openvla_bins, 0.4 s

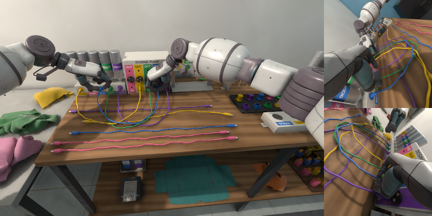R -24 -95 792, 0 60 80, -100 0 1, 0, tips 27 47 134, 28 67 136, 9 54 88. L -277 -89 688, 19 57 80, -96 27 3, 4, tips 24 -40 133, 27 -76 135, 9 -54 92. Base. Head -5 38. Camera 1249, 0 -79 -62

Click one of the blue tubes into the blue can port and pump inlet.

128 124 134 133 126 122 0 128 130 127 128 127 126 128 128 127 128 128 128 128 128 128 10 128 128 128 128 128 128 128 128 128 128 128 128 128 128
